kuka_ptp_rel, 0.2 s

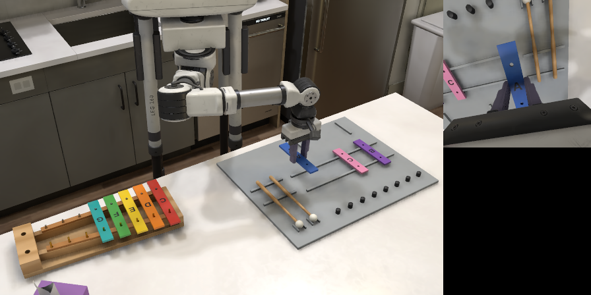R joints 20 106 -84 118 -73 88 76, 561 275 114, 1 0 -100, 38 -93 1, 29. Torso joints 637. Base. Camera 1746 -128 1041, -80 11 -59, 14 99 0

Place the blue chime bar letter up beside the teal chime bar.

PTP_REL {A1 7.97, A2 -0.54, A3 1.42, A4 3.57, A5 0.01, A6 0.62, A7 -3.70}
GRIP(19.3)
